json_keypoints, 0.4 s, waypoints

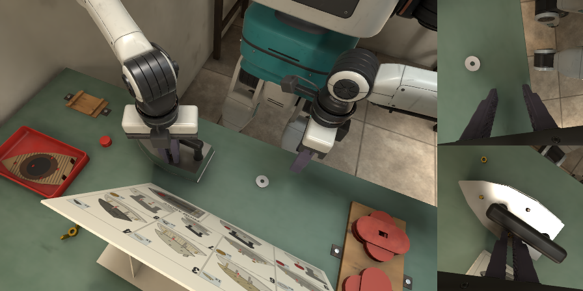R 467 -106 53, -3 -3 -100, -53 84 0, 10. L 310 148 54, 0 0 -100, -99 -13 0, 46. Base. Camera 666 118 580, -46 -24 -86, -52 85 4
{"right": {"points": [471.0, -103.3, 172.9, 474.8, -119.2, 53.0, 458.7, -93.7, 52.9]}, "left": {"points": [310.2, 147.5, 173.5, 277.7, 143.6, 53.5, 342.8, 151.8, 53.5]}, "base": [0.0, 0.0, 0.000]}

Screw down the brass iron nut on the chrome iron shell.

{"right": {"points": [473.0, -108.8, 172.9, 469.6, -122.6, 53.0, 466.2, -96.7, 52.9]}, "left": {"points": [309.1, 148.4, 173.3, 277.9, 143.4, 53.0, 343.0, 151.7, 53.7]}}
